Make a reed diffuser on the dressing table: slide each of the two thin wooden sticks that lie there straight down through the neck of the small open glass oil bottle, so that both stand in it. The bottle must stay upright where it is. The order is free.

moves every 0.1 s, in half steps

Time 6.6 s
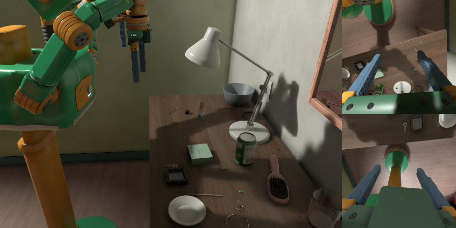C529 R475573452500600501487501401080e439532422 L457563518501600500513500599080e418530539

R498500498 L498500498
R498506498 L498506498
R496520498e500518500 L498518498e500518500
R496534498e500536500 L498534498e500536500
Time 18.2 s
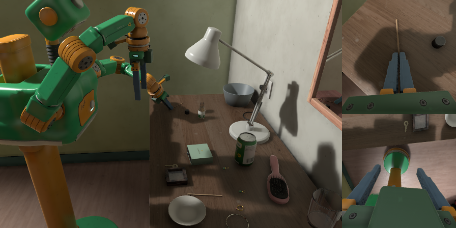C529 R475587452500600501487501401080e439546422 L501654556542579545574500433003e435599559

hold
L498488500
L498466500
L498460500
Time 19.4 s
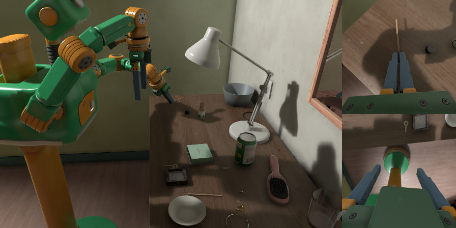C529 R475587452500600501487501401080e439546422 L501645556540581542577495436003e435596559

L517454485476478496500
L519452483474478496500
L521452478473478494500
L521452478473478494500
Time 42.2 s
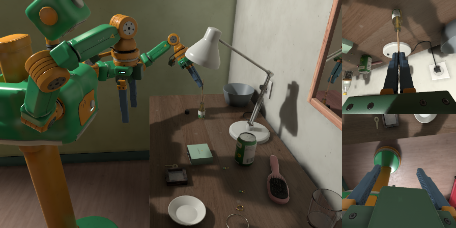C529 R470588418500600501486501401080e431548393 L535616534552579468550502587003e460594542

L498510498
L498510498
L498510498
L496510498
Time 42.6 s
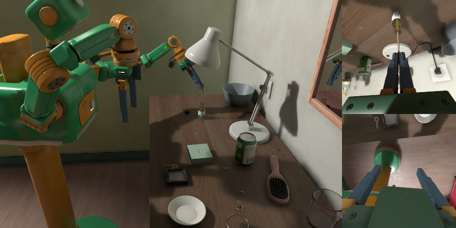C529 R470588418500600501486501401080e431548393 L535618534552579468550502587003e460595542

L496510498
L496510498
L498510498
L498510498498500502500
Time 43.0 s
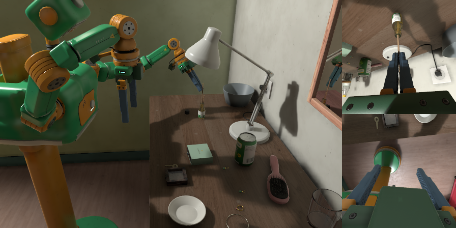C529 R470588418500600501486501401080e431548393 L535621534552579468550503587003e459597543

L496510498
L496510498
L498510498
L498510496
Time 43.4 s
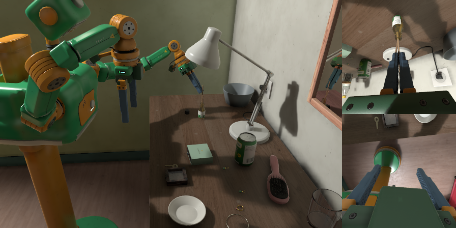C529 R470588418500600501486501401080e431548393 L535623534551580468550504587003e459597543

L496508496
L496508498
L498510498
L498510498
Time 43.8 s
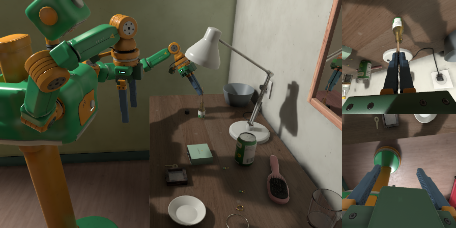C529 R470588418500600501486501401080e431548393 L535625534551579468550503587003e459599543

L496510498
L496510498
L498510498
L498510498
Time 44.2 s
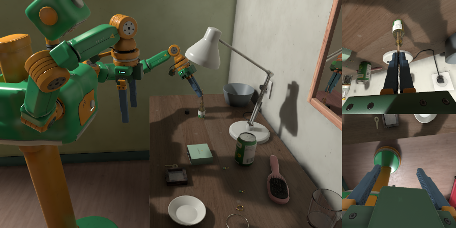C529 R470588418500600501486501401080e431548393 L535628534551580468549503587003e458600543

L496510498
L496510498
L496508498500502500511
hold
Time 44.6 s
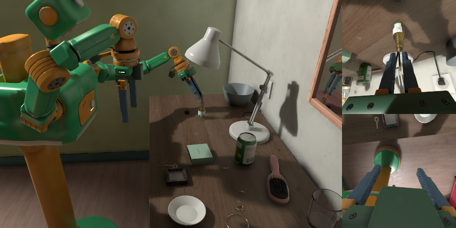C529 R470588418500600501486501401080e431548393 L535630534551580467550503586014e457602544

hold
hold
hold
hold
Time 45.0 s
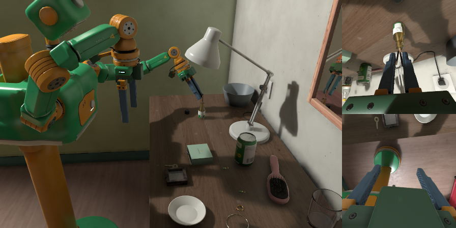C529 R470588418500600501486501401080e431548393 L535630534551580467550503586014e457601544

hold
hold
hold
hold
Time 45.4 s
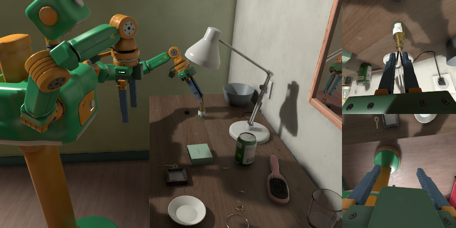C529 R470588418500600501486501401080e431548393 L535630534551580467550503586014e457601544

hold
hold
hold
hold
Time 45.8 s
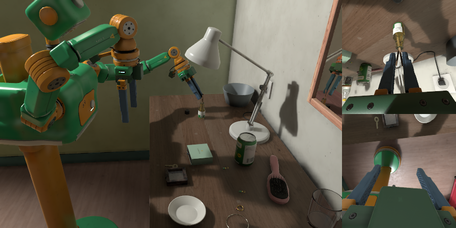C529 R470588418500600501486501401080e431548393 L535630534551580467550503586014e457601544

hold
hold
hold
hold
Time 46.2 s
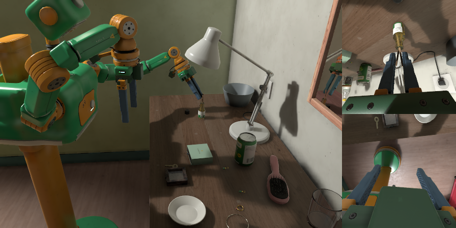C529 R470588418500600501486501401080e431548393 L535630534551580467550503586014e457601544

hold
hold
hold
hold
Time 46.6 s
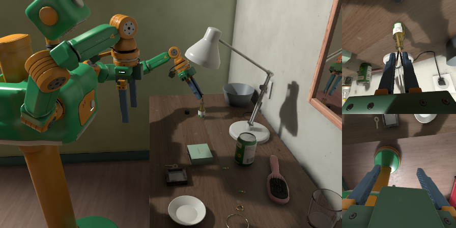C529 R470588418500600501486501401080e431548393 L535630534551580467550503586014e457601544

hold
hold
hold
hold
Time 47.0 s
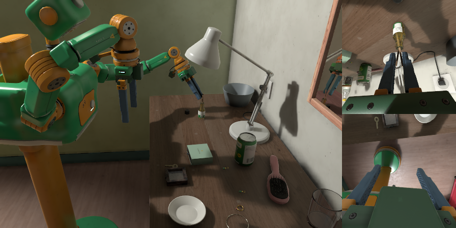C529 R470588418500600501486501401080e431548393 L535630534551580467550503586014e457601544

hold
hold
hold
hold
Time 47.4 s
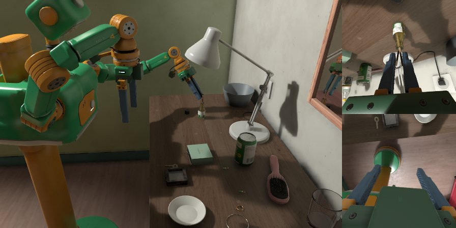C529 R470588418500600501486501401080e431548393 L535630534551580467550503586014e457601544

hold
hold
hold
hold
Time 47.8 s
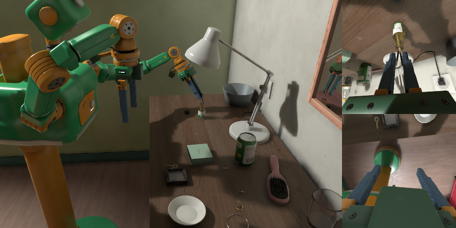C529 R470588418500600501486501401080e431548393 L535630534551580467550503586014e457601544

hold
hold
hold
hold
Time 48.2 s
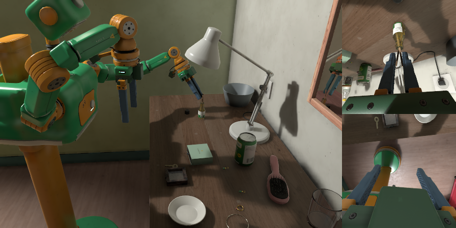C529 R470588418500600501486501401080e431548393 L535630534551580467550503586014e457601544

hold
hold
hold
hold
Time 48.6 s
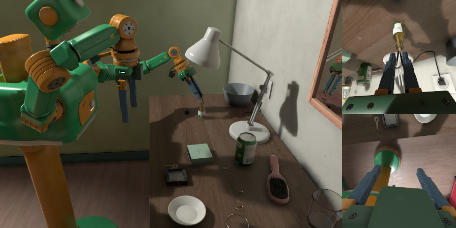C529 R470588418500600501486501401080e431548393 L535630534551580467550503586014e457601544

hold
hold
hold
hold
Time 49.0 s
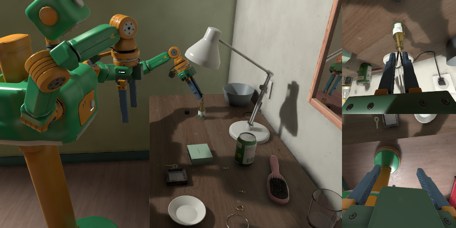C529 R470588418500600501486501401080e431548393 L535630534551580467550503586014e457601544

hold
hold
hold
hold
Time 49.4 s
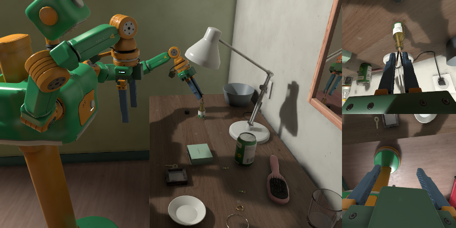C529 R470588418500600501486501401080e431548393 L535630534551580467550503586014e457601544

hold
hold
hold
hold
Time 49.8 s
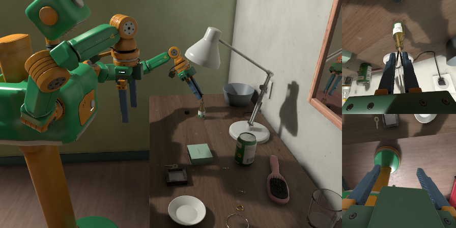C529 R470588418500600501486501401080e431548393 L535630534551580467550503586014e457601544

hold
hold
hold
hold
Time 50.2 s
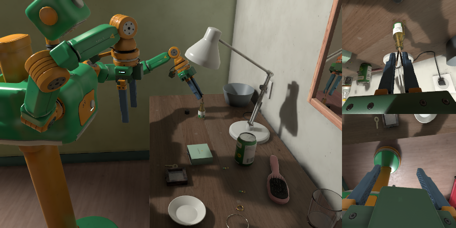C529 R470588418500600501486501401080e431548393 L535630534551580467550503586014e457601544

hold
hold
hold
hold
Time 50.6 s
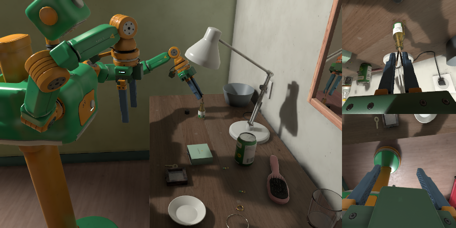C529 R470588418500600501486501401080e431548393 L535630534551580467550503586014e457601544

L486480505
L475456514500498498522
L465432519
L459414521500500500500
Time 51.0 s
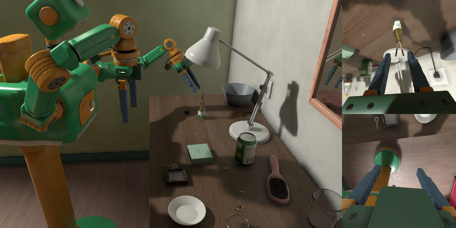C529 R470588418500600501486501401080e431548393 L529619537552579468549503587036e455599547

L463416519
L471430516
L485460509
L494488500
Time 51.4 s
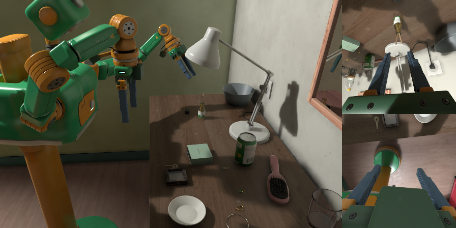C529 R470588418500600501486501401080e431548393 L524607540552579467550503587036e455591548

hold
hold
hold
L496498498502500500500
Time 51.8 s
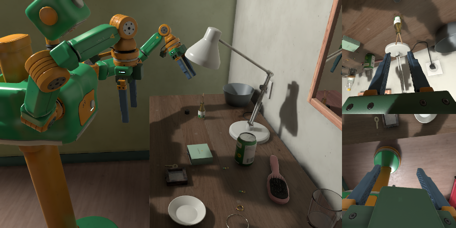C529 R470588418500600501486501401080e431548393 L524607540552579467550503587036e455591548

hold
hold
hold
hold
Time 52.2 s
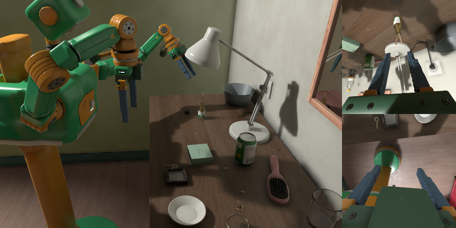C529 R470588418500600501486501401080e431548393 L524607540552579468550503587036e455591548

hold
hold
hold
hold
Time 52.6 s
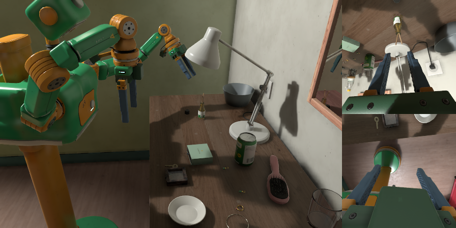C529 R470588418500600501486501401080e431548393 L524607540552579468550503587036e455591548

hold
hold
hold
hold
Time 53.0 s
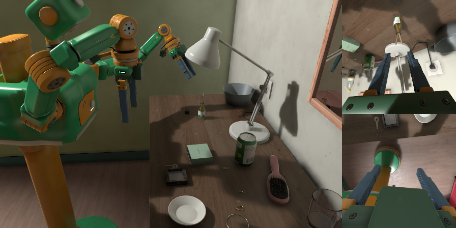C529 R470588418500600501486501401080e431548393 L524607540552579468550503587036e455591548

done
